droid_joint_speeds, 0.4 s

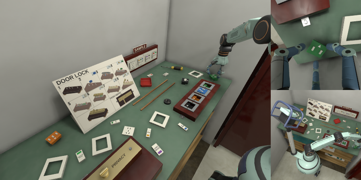R joints 49 57 55 6 63 -12, 424 -505 50, 0 0 -100, 77 -64 0, 66, tips 0 -41 146, 35 20 146, -36 21 147. Torso joints 288. Base. Camera 160 465 547, 64 -48 -60, -63 -77 -6

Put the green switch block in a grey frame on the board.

[-0.01, 0.06, 0.01, 0.00, -0.07, 0.01, 0.70, 0.000, 0.032, 0.000, -0.026, -0.016, 0.000, 0.028, -0.017, -0.001, 0.000, 0.000, 0.000, 0.000]
